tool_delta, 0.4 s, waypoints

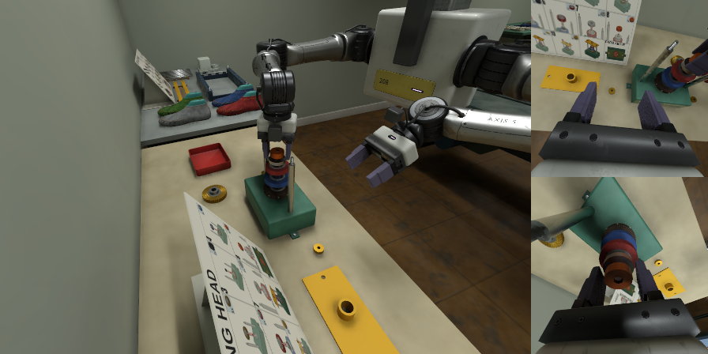R 20 358 592, 0 100 0, 98 0 -19, 48. L 206 333 463, -79 54 -29, -34 0 94, 66. Base. Camera 572, -2 60 80, 100 4 0

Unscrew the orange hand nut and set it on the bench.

R500500500500500610500 L500500500500500500500 B500500500
